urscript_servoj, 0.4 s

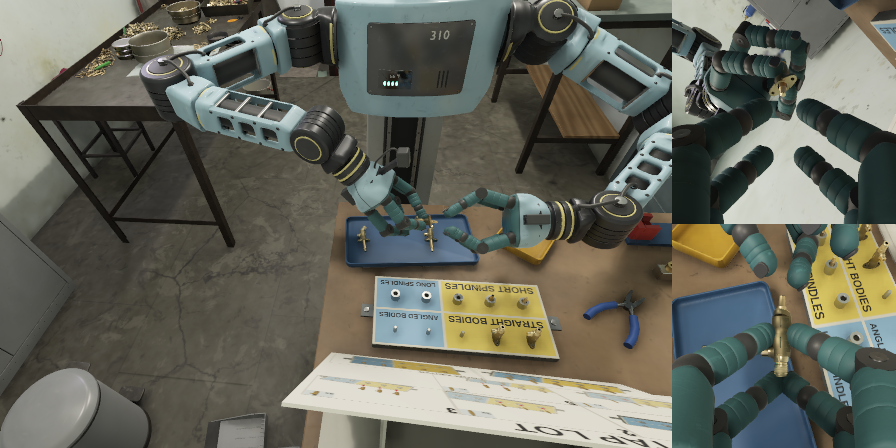R joints 86 53 -91 125 -89 42 -102, 420 -7 102, 17 70 -70, 98 -19 5, 5, tips 19 -12 131, 19 9 130, -19 3 129, -19 -6 129. L joints 49 60 -64 106 -22 47 36, 441 56 135, 1 -100 -6, 76 4 -64, 14, tips 19 15 131, 19 -15 131, -19 -15 131, -19 15 131. Torso joints 634. Base. Camera 845 -66 567, -67 -11 -74, -10 99 -6
servoj([1.4962, 0.9335, -1.5814, 2.1766, -1.5578, 0.7409, -1.7721]) # right
rq_move(245) # right
set_thumb([0.019, -0.012, 0.131]) # right
set_index([0.019, 0.009, 0.130]) # right
set_middle([-0.019, 0.003, 0.129]) # right
set_ring([-0.019, -0.006, 0.129]) # right
servoj([0.8538, 1.0489, -1.1254, 1.8573, -0.3756, 0.8147, 0.6315]) # left
rq_move(222) # left
set_thumb([0.019, 0.015, 0.131]) # left
set_index([0.019, -0.015, 0.131]) # left
set_middle([-0.019, -0.015, 0.131]) # left
set_ring([-0.019, 0.015, 0.131]) # left
set_torso([0.634])
set_base([0.000, 0.000, 0.0000])

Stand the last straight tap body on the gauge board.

servoj([1.4954, 0.9341, -1.5818, 2.1770, -1.5586, 0.7399, -1.7727]) # right
rq_move(255) # right
set_thumb([0.019, 0.011, 0.119]) # right
set_index([0.020, -0.026, 0.105]) # right
set_middle([-0.019, -0.026, 0.107]) # right
set_ring([-0.019, 0.023, 0.108]) # right
servoj([0.8629, 0.9923, -1.1460, 1.8396, -0.3997, 0.8112, 0.6362]) # left
set_index([0.019, -0.016, 0.131]) # left
set_base([0.000, 0.000, -0.0002])
